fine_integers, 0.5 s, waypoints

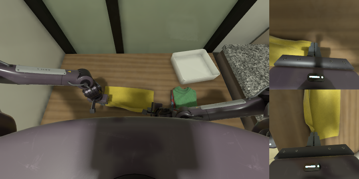R 305 -95 35, 42 26 -87, 91 -11 41, 2. L 344 210 35, 0 0 -100, 12 99 0, 1. Base. Head 0 64. Camera 117 0 722, 43 0 -90, 0 -100 0
30461,-9468,3467,21372,20164,7632,180,34379,21042,3461,-1873,-31349,49,147,0,0,0,15,11179

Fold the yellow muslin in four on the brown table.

31950,-9568,2517,21379,20168,7641,116,35972,20936,2518,-1881,-31359,56,0,18,3,0,21,11176
